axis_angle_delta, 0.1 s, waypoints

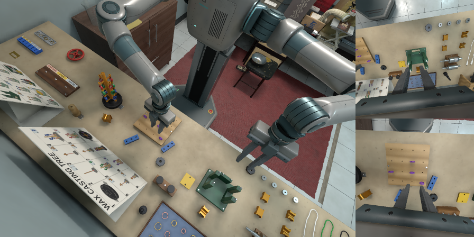R 637 88 957, 8 -2 -100, 10 99 -1, 34. L 606 455 1120, 26 0 -97, 0 100 0, 35. Base. Camera 906 287 1696, -44 -18 -88, -58 81 12

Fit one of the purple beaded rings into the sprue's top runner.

right position: 0.5 3.1 -5.6; rotation: 0.21 0.34 0.92 4.0
left position: 0.0 0.0 0.0; rotation: -0.52 -0.46 -0.72 0.6
base: 0.1 0.0 0.0
